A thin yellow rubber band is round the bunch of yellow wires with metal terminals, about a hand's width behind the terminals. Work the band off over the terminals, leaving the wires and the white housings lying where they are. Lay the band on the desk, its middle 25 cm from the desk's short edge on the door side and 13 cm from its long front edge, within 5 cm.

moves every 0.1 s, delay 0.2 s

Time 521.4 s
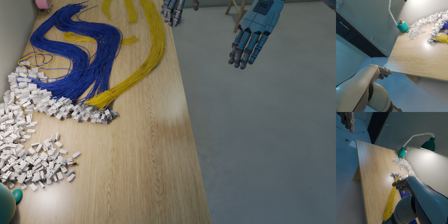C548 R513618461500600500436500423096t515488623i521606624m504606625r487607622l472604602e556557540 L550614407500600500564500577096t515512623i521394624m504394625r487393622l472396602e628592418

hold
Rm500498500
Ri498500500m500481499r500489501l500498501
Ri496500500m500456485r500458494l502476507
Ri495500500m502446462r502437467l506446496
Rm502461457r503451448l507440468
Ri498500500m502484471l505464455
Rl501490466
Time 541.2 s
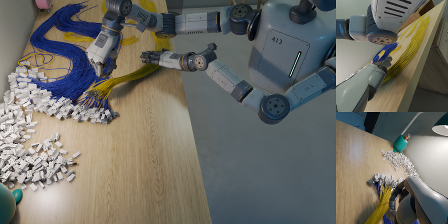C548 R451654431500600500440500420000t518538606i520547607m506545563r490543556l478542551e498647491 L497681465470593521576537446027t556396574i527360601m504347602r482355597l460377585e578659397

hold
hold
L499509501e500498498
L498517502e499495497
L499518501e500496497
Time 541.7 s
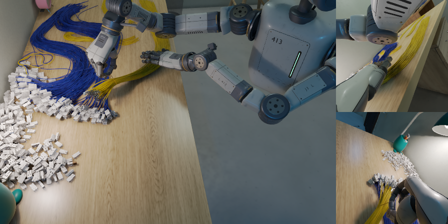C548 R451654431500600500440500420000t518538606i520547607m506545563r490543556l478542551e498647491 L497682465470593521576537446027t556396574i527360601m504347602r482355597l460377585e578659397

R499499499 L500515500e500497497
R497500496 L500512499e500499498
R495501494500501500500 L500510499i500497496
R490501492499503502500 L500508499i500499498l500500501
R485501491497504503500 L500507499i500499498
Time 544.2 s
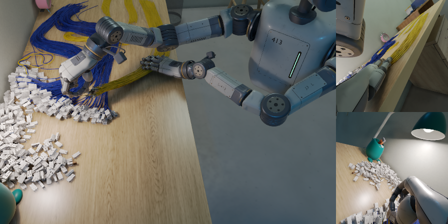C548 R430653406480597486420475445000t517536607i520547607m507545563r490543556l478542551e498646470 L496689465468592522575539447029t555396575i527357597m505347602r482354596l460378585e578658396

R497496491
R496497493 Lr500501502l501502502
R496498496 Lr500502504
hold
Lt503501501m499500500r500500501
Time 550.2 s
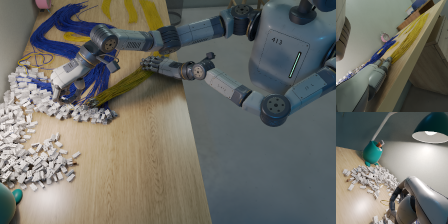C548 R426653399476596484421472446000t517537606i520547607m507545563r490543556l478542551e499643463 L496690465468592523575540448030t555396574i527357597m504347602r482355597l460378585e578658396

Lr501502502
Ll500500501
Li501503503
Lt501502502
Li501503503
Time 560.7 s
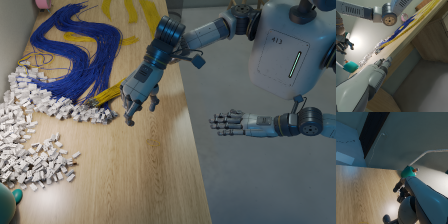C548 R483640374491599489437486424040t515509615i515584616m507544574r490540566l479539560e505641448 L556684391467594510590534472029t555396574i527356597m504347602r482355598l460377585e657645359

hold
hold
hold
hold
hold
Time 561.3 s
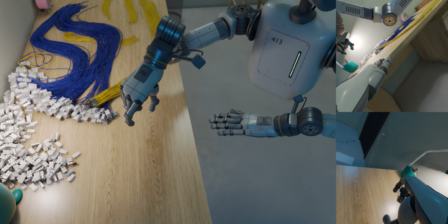C548 R483640374491599489437486424040t515509615i515584616m507544574r490540566l479539560e505641448 L556684391467594510590534472029t555396574i527356597m504347602r482355598l460377585e657645359

done
